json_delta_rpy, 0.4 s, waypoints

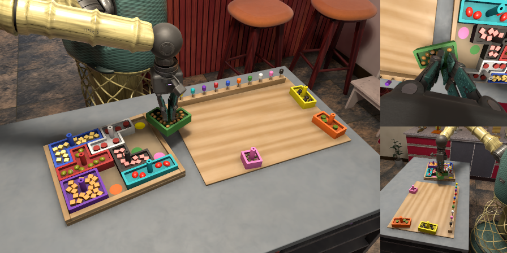R 592 -295 128, 0 0 -100, -52 -85 0, 10. Base. Camera 1127 -778 748, -49 53 -69, 73 69 2

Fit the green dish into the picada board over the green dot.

{"arm": {"position": {"x": -30.1, "y": -86.2, "z": -11.8}, "rotation": {"roll": -0.4, "pitch": 0.0, "yaw": -16.4}, "grip": 0.05}}
